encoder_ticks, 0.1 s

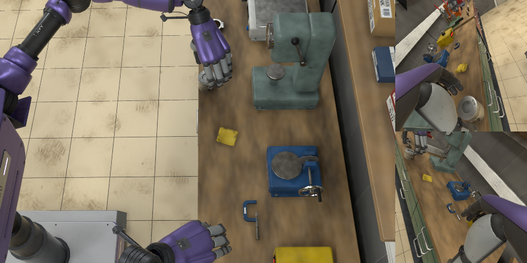R joints 97 41 -68 107 79 -80 30, 763 -169 242, 0 0 -100, 82 58 0, 168, tips 26 -19 216, 37 183 218, 7 183 219, -22 184 213, -49 181 180. L joints 119 61 -122 69 -41 68 111, 816 633 101, 0 1 -100, -43 90 0, 115, tips 26 -12 218, 37 -153 219, 7 -152 219, -22 -152 213, -48 -159 190. Torso joints 389. Camera 849 -521 1728, -4 47 -88, 100 1 -4
3147,2515,1274,3263,2942,1143,2392,168,26,-19,216,37,183,218,7,183,219,-22,184,213,-49,181,180,3405,2739,660,2828,1580,2822,3305,115,26,-12,218,37,-153,219,7,-152,219,-22,-152,213,-48,-159,190,389

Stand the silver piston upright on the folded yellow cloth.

3147,2515,1274,3263,2941,1143,2392,168,26,-18,216,37,182,218,7,183,219,-22,184,213,-49,181,180,3399,2746,660,2842,1579,2811,3306,107,26,-15,218,37,-148,219,7,-148,219,-22,-149,213,-48,-154,191,389
